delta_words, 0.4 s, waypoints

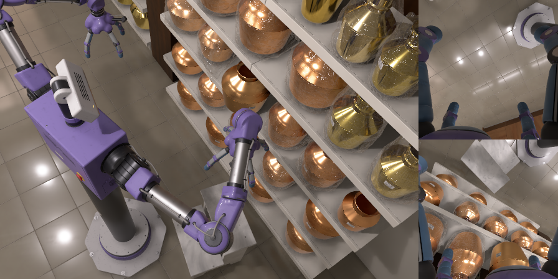R 189 1320 700, 1 100 0, -37 0 93, 195, tips 0 -125 171, 139 0 161, 0 139 161, -125 0 171. L -434 1316 1309, 0 100 -2, 75 -1 -66, 194, tips 0 107 179, 107 0 179, 0 -107 179, -107 0 179. Camera 2514, 4 86 51, 100 -5 0

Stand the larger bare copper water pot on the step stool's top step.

R right 27 down 24 away 21 tipaway 3 ccw 7 tipright 5t500500500i501500499m500501499r500500500 L left 45 up 5 near 11 tipnear 11 ccw 12 tipleft 2 close 12t500494500i493500500m500507500r507500500
